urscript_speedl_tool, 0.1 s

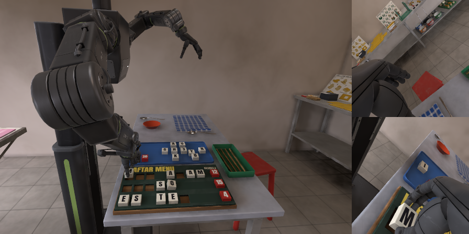R -169 433 608, -1 100 0, -9 0 100, 31, tips 12 17 104, 19 61 105, 5 61 105, -8 35 47, -18 35 43. L 78 12 1012, 0 100 0, -99 0 -11, 81, tips 13 10 103, 18 -89 104, 3 -90 105, -11 -90 102, -24 -88 86. Base. Camera 482, 1 32 95, 100 -3 0

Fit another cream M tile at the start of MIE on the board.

speedl(in_tool([0.010, -0.002, 0.034, 0.00, 0.00, 0.00]), a=5) # right
rq_move(202) # right
set_thumb([0.000, 0.000, 0.000]) # right
set_index([0.000, 0.000, 0.000]) # right
set_middle([0.000, 0.000, 0.000]) # right
set_ring([0.000, 0.000, 0.000]) # right
set_little([0.000, 0.000, 0.000]) # right
speedl(in_tool([0.000, 0.000, 0.000, 0.00, 0.00, 0.00]), a=5) # left
rq_move(0) # left
set_thumb([0.000, 0.000, 0.000]) # left
set_index([0.000, 0.000, 0.000]) # left
set_middle([0.000, 0.000, 0.000]) # left
set_ring([0.000, 0.000, 0.000]) # left
set_little([0.000, 0.000, 0.000]) # left
set_base([0.000, 0.000, 0.00])
